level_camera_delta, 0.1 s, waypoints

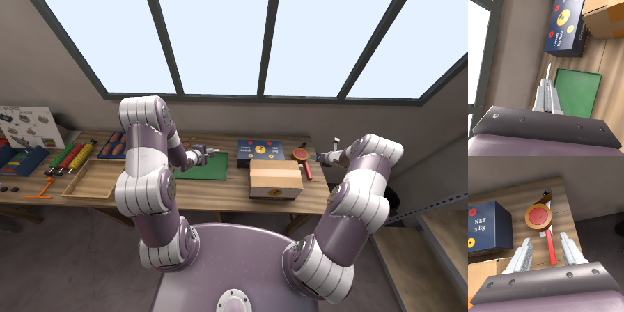R 481 716 533, 4 78 62, 100 0 -6, 56. L -122 626 508, 38 58 72, 3 77 -63, 0. Base. Head 8 53. Camera 905, 0 80 61, 100 0 0

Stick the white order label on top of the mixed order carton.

R499500500500500499500 L600490480502498499500 B500500500 E499500
